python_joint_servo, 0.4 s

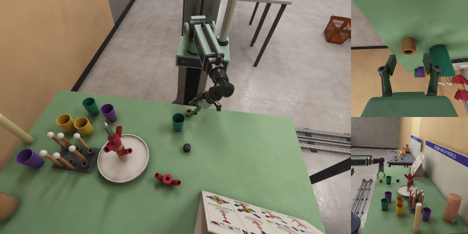R joints -17 88 17 17 -36 -99 105, 522 4 58, 0 -60 -80, 100 -1 0, 66. Torso joints 668. Base. Camera 1118 -15 815, -57 -6 -82, -13 99 2
arm.servo_j([-0.290, 1.539, 0.017, 0.017, -0.622, -1.722, 1.828])
arm.gripper.move(0.066)
torso.move(0.668)
base.move(0.000, 0.000, 0.000)

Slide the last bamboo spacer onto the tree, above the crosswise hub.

arm.servo_j([-0.310, 1.440, 0.020, 0.020, -0.717, -1.689, 1.892])
